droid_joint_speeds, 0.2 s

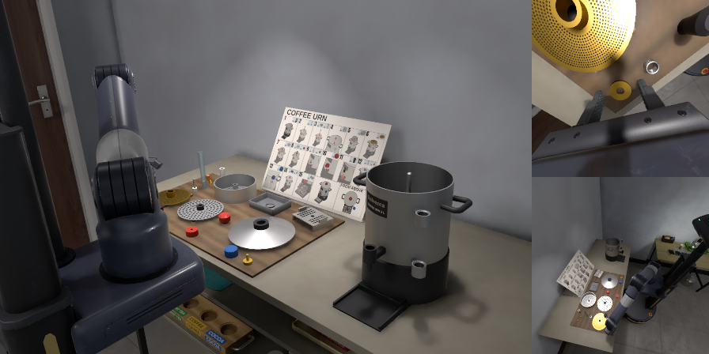R joints -61 71 55 0 54 89, 345 520 801, 0 0 -100, -46 -89 0, 60. Torso joints 541. Base. Camera -342 -832 1460, 64 67 -38, 71 -70 -6

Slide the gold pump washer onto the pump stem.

[0.00, 0.00, 0.00, 0.00, 0.00, 0.00, 0.50, 0.000, 0.000, 0.000, 0.00]
